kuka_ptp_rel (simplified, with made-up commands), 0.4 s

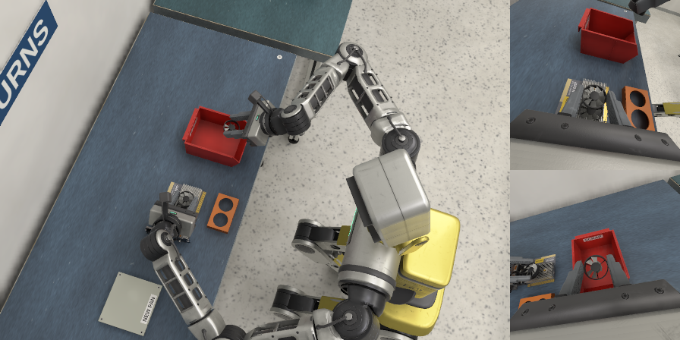R joints 79 54 -67 132 -134 89 70, 477 -184 130, 77 1 -64, 2 -100 0, 43. L joints 62 28 -51 78 -79 72 -52, 531 27 53, 2 -80 -59, -100 -3 1, 42. Torso joints 217. Base. Camera 275 449 1377, 8 -39 -92, -94 -32 6

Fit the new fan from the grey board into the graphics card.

R: GRIP(25.4)
L: PTP_REL {A1 0.40, A2 -2.86, A3 -1.34, A4 -1.00, A5 -1.62, A6 -1.68, A7 1.28}
L: GRIP(25.0)
